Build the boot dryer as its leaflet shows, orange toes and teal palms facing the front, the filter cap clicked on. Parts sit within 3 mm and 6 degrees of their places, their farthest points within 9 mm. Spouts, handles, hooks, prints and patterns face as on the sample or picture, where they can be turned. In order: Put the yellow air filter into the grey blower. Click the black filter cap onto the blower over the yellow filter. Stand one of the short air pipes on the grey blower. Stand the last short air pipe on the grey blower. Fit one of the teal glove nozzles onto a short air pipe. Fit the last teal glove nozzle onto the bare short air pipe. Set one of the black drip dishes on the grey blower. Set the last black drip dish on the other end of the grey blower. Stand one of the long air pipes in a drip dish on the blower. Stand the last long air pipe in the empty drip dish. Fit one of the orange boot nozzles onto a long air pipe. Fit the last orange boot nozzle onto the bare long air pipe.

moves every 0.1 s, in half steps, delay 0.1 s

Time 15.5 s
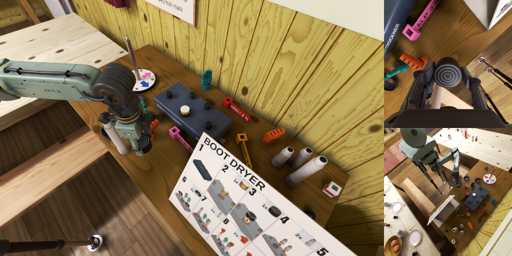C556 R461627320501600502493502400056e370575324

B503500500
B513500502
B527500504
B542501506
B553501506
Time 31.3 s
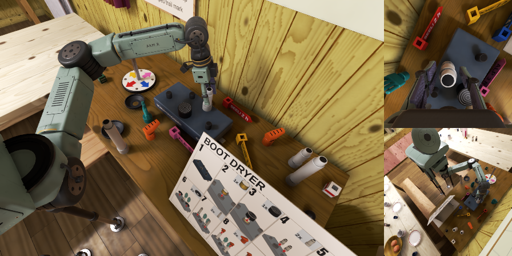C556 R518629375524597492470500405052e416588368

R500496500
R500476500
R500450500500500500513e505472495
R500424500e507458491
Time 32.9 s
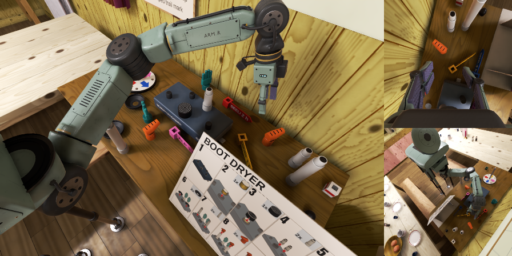C556 R563607344527595482449498414065e458576358

R608528427492524485500e588532454
R606534427492526485500e587534446
R606538429492524485500e586534438
R595544435494520489500e577532434
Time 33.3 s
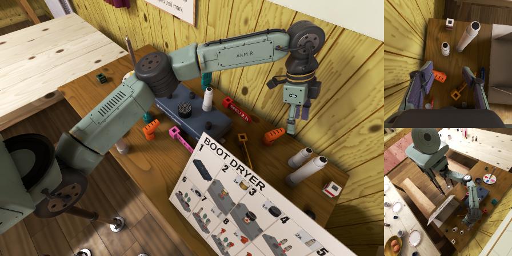C556 R585613329530591471434498425065e477582347

R581544445497518490500
R557540463497512492500
R535528480497506494500
R517516493
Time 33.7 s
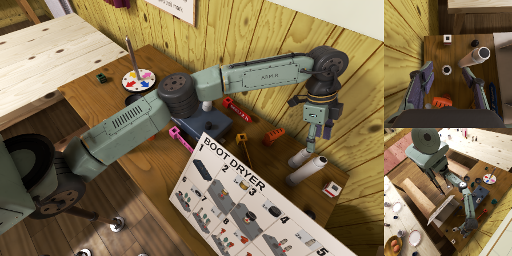C556 R600622318532588464426499433065e493589332

R506506499
hold
hold
hold
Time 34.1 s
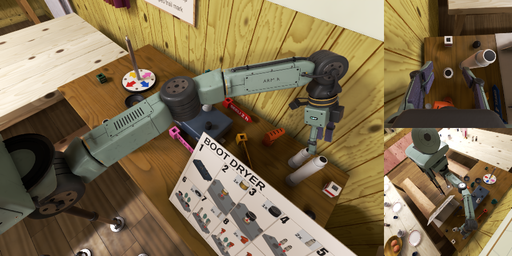C556 R601622318532587464426500433065e494589332

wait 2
R500518500
R500536500
R500560500
R500570500502500502500
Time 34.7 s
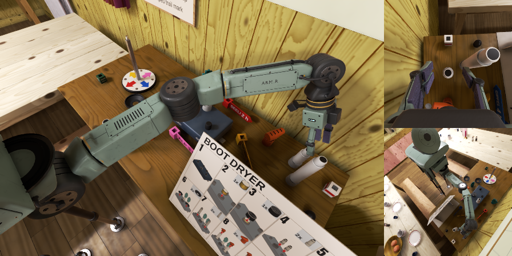C556 R601626318532588464426500433065e493591333

R498574500e490530514
R500566500500500500494
R498548502
R500530500
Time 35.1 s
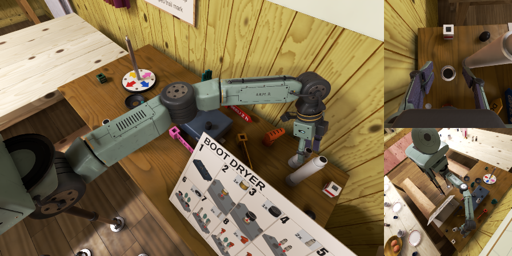C556 R601640318532588465426500433064e492598336

R500514500
hold
hold
R500500502500500500462
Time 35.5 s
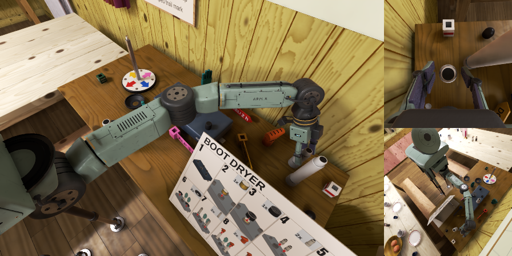C556 R601644318532588464426500433059e491600336

hold
R500500500
hold
hold
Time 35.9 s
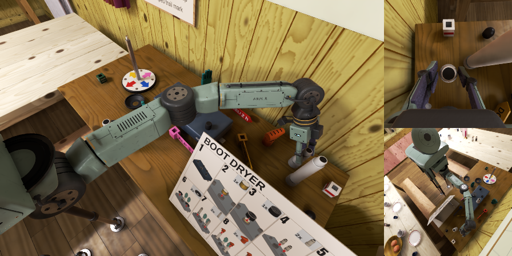C556 R601644318532588464426500433037e491600336

hold
hold
hold
hold
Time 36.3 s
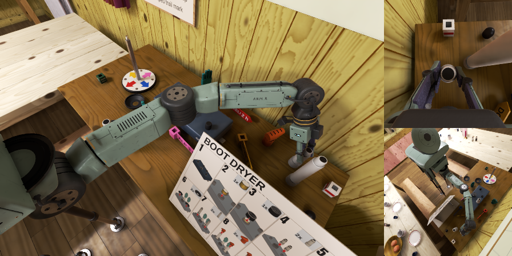C556 R601644318532588464426500433033e491600336

hold
R498476502500498500500
R495450509500492500500
R486420526502482500500
R475404546502472500500e463446534
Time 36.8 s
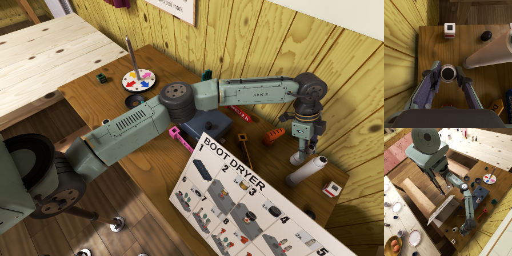C556 R600638319533588466428500430033e491598337

R461398565502462500500e446438547
R451402574500456500500e433438551
R441412580500454498500
R432422585502452500500
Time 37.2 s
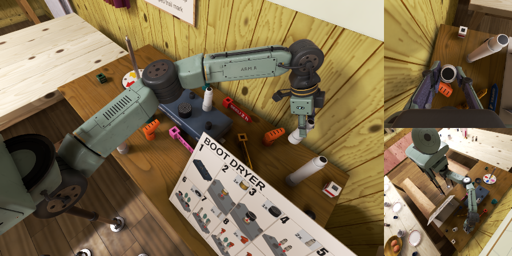C556 R590616335543588479454502411033e476584348

R426432588502452500500
R423442589502454500500e413454538
R415448592502454500500e406454535
R413458590502456500500e409462528
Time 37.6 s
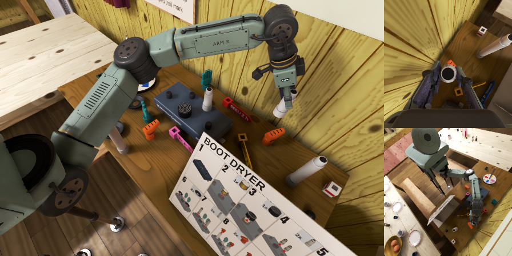C556 R576604351548588494481503402033e463577355

R407466591502458500500e407468524
R404478589500462500500e408484522
R402486588498464500500e415508525
R398494586498466500500
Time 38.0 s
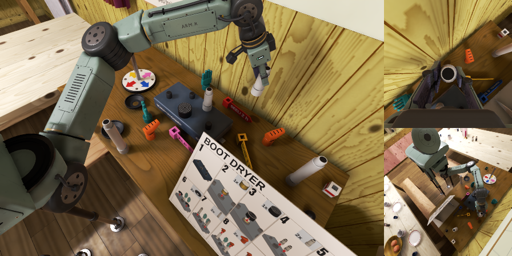C556 R557598369548587509511504401033e444571361

R395504583498470500500
R393514579498474500500e403514513
R391526569496478501500e402518509
R388538562496480501500e397522504
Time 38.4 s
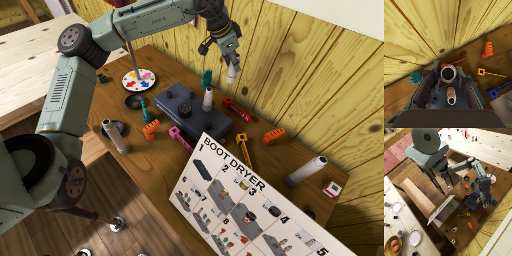C556 R536599386546587517531502405033e425574365

R388550548496484501500e397530500
R391560531496486501500e396536494
R402564509498488502500
R418562490498492502500
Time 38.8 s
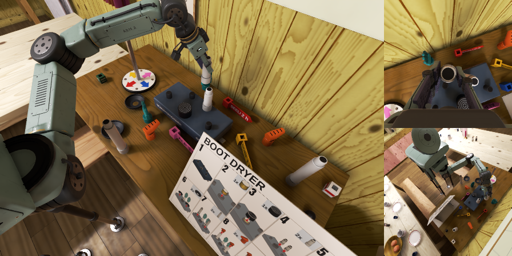C556 R511611395544587521543500410033e398582364

R440550481498494502500
R465532481
R484514488
hold
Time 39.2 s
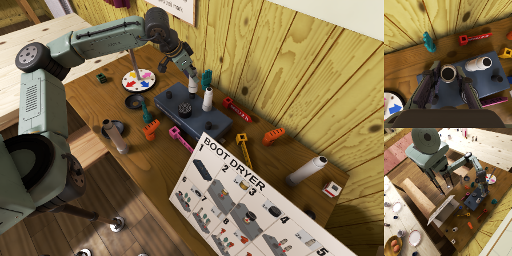C556 R502619391543588522545500411033e389587362

R500500502500500500500
hold
hold
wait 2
R500510498e498498498
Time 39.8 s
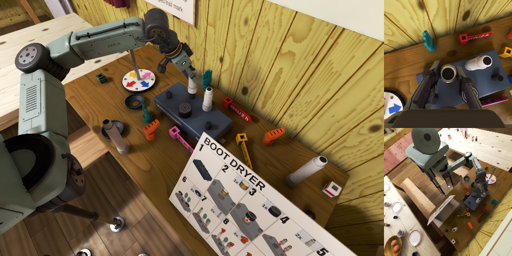C556 R502619391543588521545500411033e389587362

R500520498
R500524500
R500522500
R500520498
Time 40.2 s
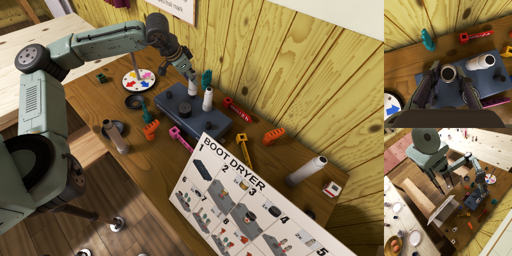C556 R502622391543588522545500411033e389587362

R500520498
R500520500
R500526502
R502530502
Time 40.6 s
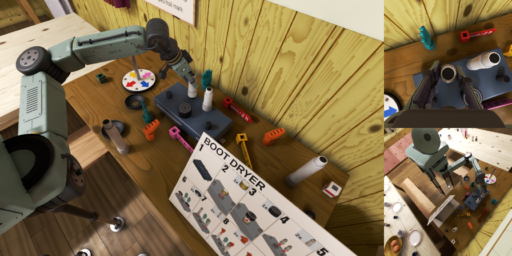C556 R502625391543588522545500411033e388589363

R502534500
R502534500e498506500
R502530500e498506500
R502524500
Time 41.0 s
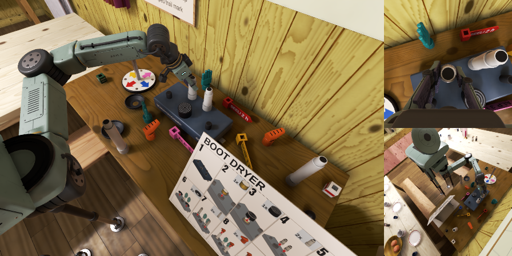C556 R502629391543588522545500411033e388591363

hold
hold
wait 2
R502512500
R502502500499500504519
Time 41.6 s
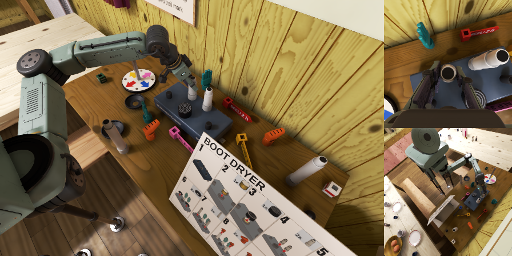C556 R502629391544587522545500411033e387591363

R502500500
R502498500
R500498500500500500500
hold
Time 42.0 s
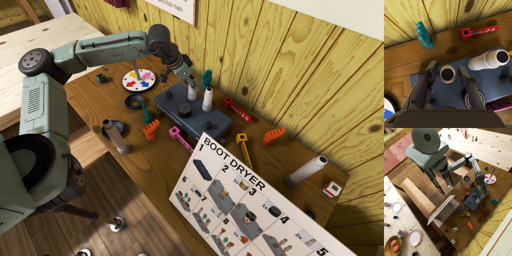C556 R502629391542588522545500411050e388591363

R500500500
R500496500
R500478500
R500456500
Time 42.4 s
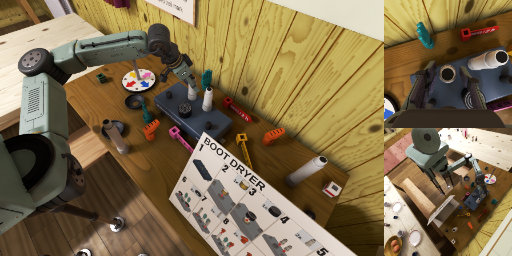C556 R502627391543588522545500411052e388590363

R500430500e510462497
R500416502500500500503e511452494
R508420513498498502500
R519442530499498504500
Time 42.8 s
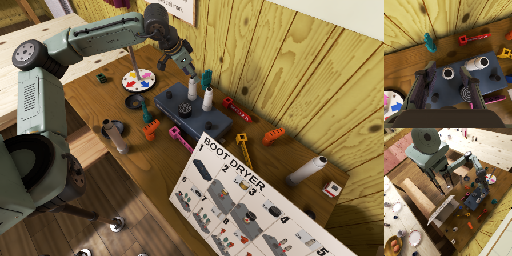C556 R502614391542588522545500411055e390584362

R537468555497498507500
R548492576496498511500e584484518
R554518591496496511500e596496520
R555538595497494509500e594508516
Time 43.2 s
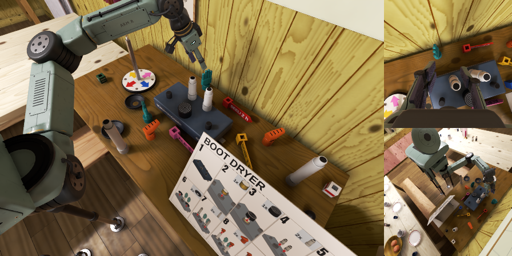C556 R510608404537591519547500412055e402579365

R546556586e577524515
R537556571500496500500
R524546549
R514534528
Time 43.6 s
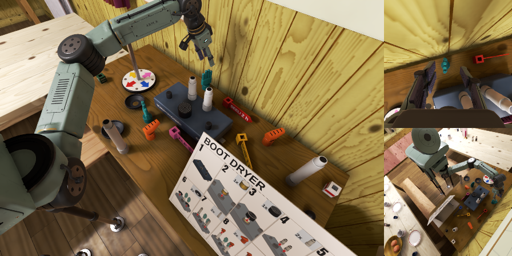C556 R519619420534592518549499413055e421584368

R504520514
R501508506
hold
hold
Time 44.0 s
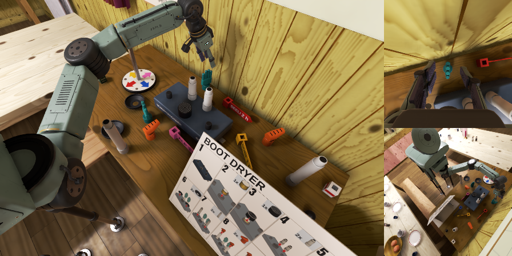C556 R520621422534592519549500413055e422585368

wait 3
R500522500
R502544500
R500570502e491530505
R500582502e486534504
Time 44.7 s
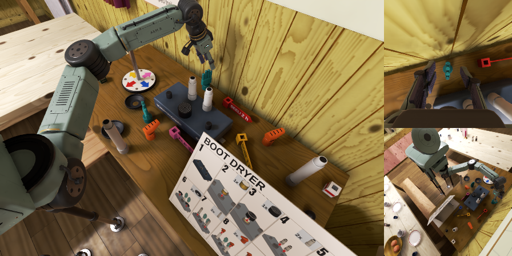C556 R520626422534592519549500413055e421588369

R500588500
R500580500500502500488
R500562500
R498542500
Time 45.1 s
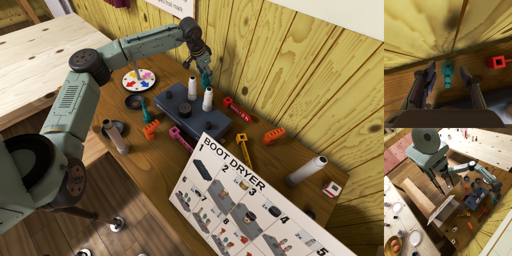C556 R520642422534592519549500413055e419596370

R500518500
hold
hold
R500500500500500500465
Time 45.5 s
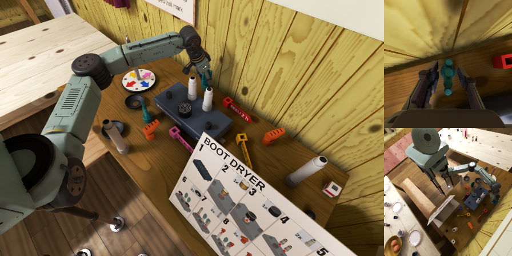C556 R520648422534592519549500413043e419599370

hold
R500500500
hold
hold
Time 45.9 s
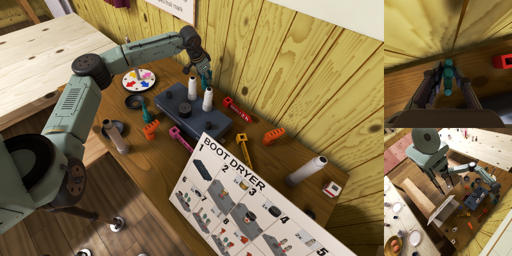C556 R520648422534592519549500413024e419599370

hold
hold
hold
hold
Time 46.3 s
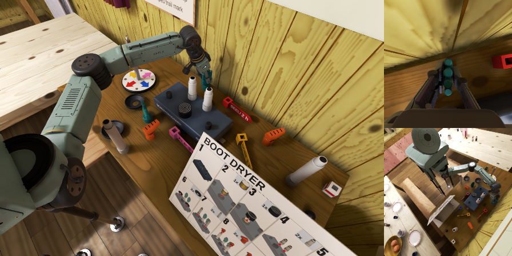C556 R520648422534592519549500413017e419599370

hold
R496478499502502500500
R490452498502510500500e485474496
R476420491508526497500e469466497
R469400482514542496500e452466493
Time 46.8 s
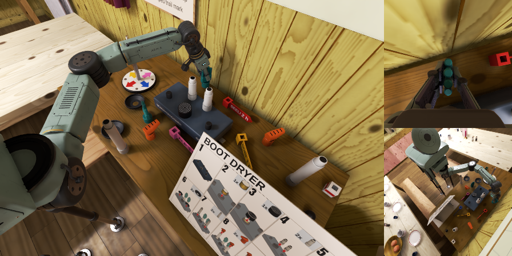C556 R518642422535592519545501411017e417597370

R467388473519554493500e446468492
R474388462523564494500e450470489
R484394450522568499500e468472491
R492400436517570504500e493468493
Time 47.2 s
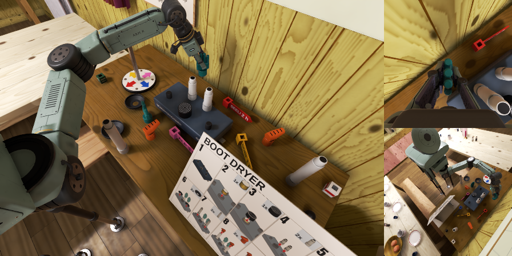C556 R512619416546587516507514401017e407590368

R502406421506570511500e521462495
R508418410496568517500e550458498
R518436394487564518500e569462500
R523458385481560519500e573474499
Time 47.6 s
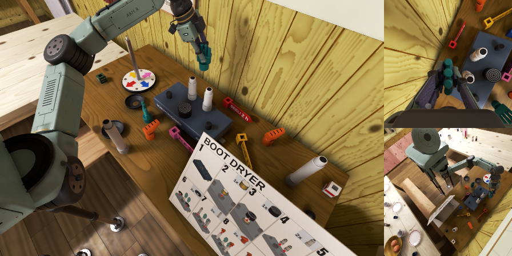C556 R513600396541591493454514412017e413581367

R526490391480548515500e561494501
R524512405483536511500e543508504
R516526433489524508500
R510524460494514503500
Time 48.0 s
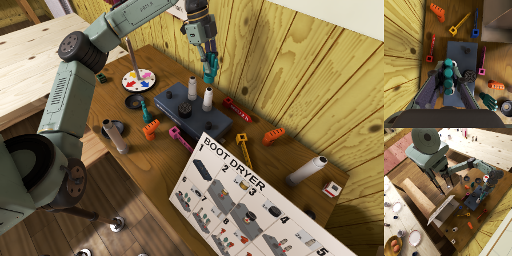C556 R517599379530592475433502426017e421580367

R505516481
hold
R500500500500500500500
hold
hold
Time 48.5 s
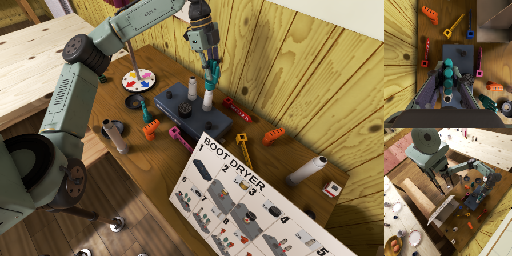C556 R518602375528592473430500429017e422582367

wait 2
R498510500500502500500
R498522502500504500500
R498526502
R498522500
